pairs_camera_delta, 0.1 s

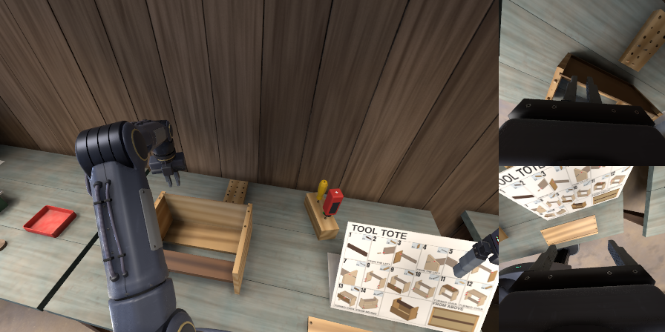R 457 216 437, 0 75 67, 92 26 -29, 100. L -277 61 866, 0 74 67, 98 -13 15, 17. Base. Head 23 42. Camera 850, 0 -74 -67

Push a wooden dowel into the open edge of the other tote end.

R: position x=+0 y=+0 z=+0 rotation rx=+0.1 ry=-0.1 rz=+0.1 | L: position x=+33 y=+0 z=+17 rotation rx=-0.1 ry=-7.5 rz=-6.8 | base forward=+0 left=+0 turn_left=+0.0
